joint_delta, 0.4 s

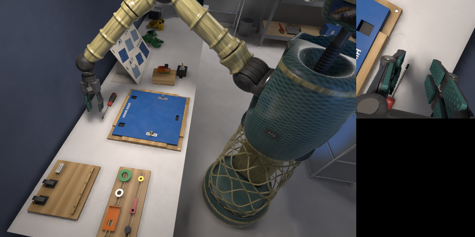R joints 157 49 -27 88 -13 -46 -86, 618 -778 108, 21 23 -95, 72 -69 -1, 46. Torso joints 675. Base. Camera 839 -1 873, -49 -42 -77, -70 71 5

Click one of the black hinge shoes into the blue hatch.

R510483494523500514509500 B500500596
